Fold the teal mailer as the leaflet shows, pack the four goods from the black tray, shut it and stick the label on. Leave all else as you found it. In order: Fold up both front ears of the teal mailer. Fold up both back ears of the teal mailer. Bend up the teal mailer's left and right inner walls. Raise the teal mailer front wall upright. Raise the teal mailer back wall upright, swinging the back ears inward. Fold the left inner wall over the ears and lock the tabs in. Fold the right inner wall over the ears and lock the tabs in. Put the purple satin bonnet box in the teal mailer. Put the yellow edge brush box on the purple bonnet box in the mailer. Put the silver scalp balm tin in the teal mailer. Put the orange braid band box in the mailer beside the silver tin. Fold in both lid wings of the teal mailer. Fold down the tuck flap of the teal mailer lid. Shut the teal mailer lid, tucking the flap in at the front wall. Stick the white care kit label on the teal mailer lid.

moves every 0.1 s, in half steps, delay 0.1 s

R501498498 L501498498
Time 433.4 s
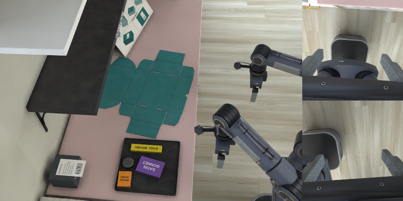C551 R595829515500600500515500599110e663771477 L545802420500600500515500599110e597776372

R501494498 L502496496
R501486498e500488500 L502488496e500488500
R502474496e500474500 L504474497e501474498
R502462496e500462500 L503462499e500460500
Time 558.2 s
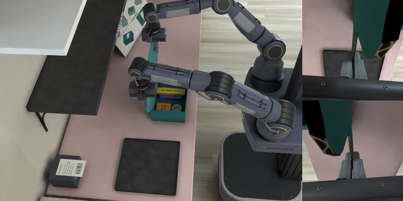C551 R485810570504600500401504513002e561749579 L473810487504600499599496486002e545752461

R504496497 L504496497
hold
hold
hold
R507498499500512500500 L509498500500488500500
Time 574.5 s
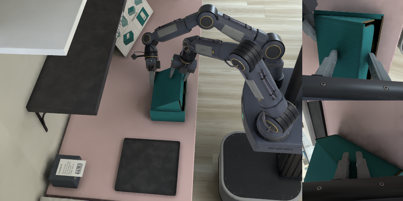C551 R477841541500557418500582557013e547771583 L509825537468595505594533488058e571733479

L505510498
L503502499500500500503
hold
L501500498
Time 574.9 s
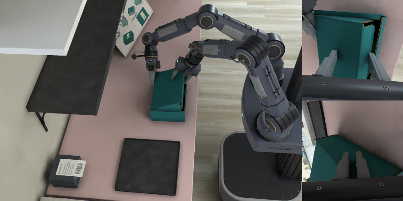C551 R477841541500557418500582557013e547771583 L510827537459591506590541488058e575731482

hold
L498500499500502500497
hold
hold
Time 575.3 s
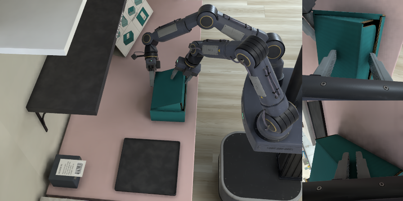C551 R477842541500557418500582557013e547771583 L510828537460591506591541488061e574731481

L501506498501496512496
L505510498501494519520
L511512497500496504500
L513510498497498480500
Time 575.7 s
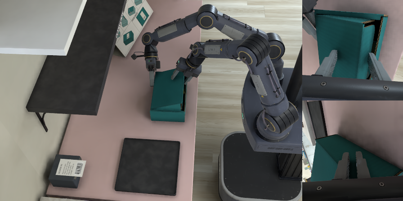C551 R477842541500557418500582557013e547771583 L510829537453588505588547490058e578730484

L513510496495500466500
L515510497495500461500
L517514498497500462500
L517522498496500464500
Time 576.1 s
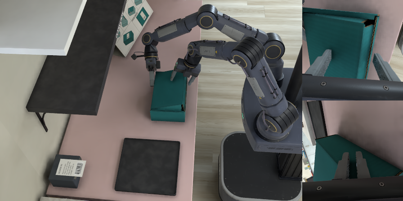C551 R477842541500557418500582557013e547771583 L512831536470595503595530489080e571733481

L514526498496502469500
L510524498497502476500
L507518499499500484500
L505512498498500490500
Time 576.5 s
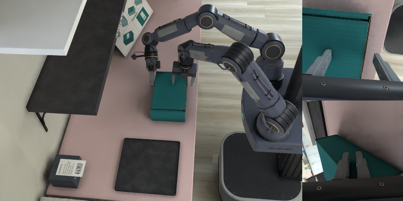C551 R477842541500557418500582557013e547771583 L514835536491600501599509488080e562738481

L505508498498500495500
hold
hold
R495484518 L505484498499500497460
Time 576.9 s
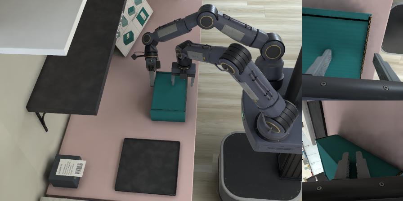C551 R477842541500557418500582557013e547771583 L514836536494600501599507489080e561739482

R489470537 L503456495
R491458547503496504500 L485418481501500507500
R497456544504490509500 L466404457500498518500
R504454540509478521500 L440430428500496527500
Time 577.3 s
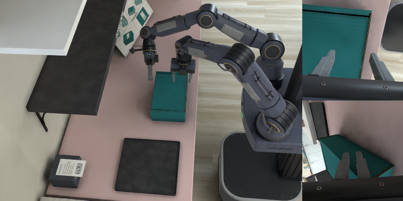C551 R475836548501558419498581558013e547772585 L513825534491600501599509489058e564737479

R508456540514466530488 L419466408499496531500
R509456539517458536500 L409492398500496534500
R513456536519456537500 L407498397500496534500
R520450526519456537500 L408498395500496534500
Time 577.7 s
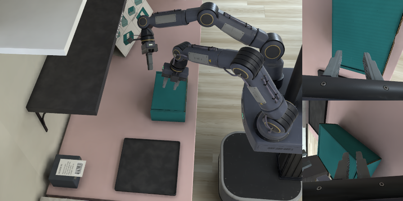C551 R476827557506567426466571561013e548771586 L496818515469595500595531492040e569732469

R528450512519458537500 L410498396500498534500
R534458491519458537500 L410498396499498536500
R537466472519458537500 L410498396499496536500
R537476456519458537500e541432465 L407498397502496535500
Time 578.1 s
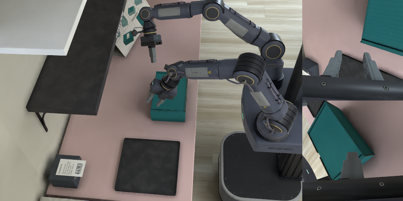C551 R482818558508578438431550553000e553761584 L477818493447585498585553493040e569731461

R536484449518456539500e542436463 L408498395500496534500
R532490447517456536500 L409500398500496534500
R531490449517458536500 L408498400499496536500
R532490447519458537500 L407500397499496536500
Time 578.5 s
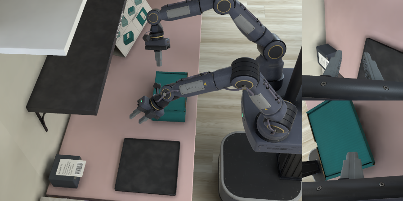C551 R489815548503586450408522532000e562747577 L457818471428570497570572496040e565734459

R529492452517462536500 L410498401500496534500
R518494469511474522500 L408496400502496535500e432558557
R509496487 L404496398501496537500e421576547
L403498400499496536500
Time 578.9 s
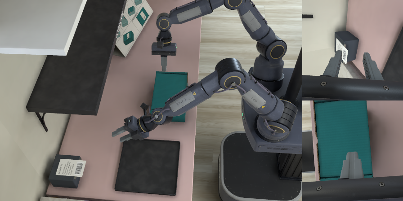C551 R493813540495591458401500511000e571738574 L439818450414551495551586498040e554742466

L404506403499496536500
L408530416499496536500
L418558437499496536500
L441568467501498528500
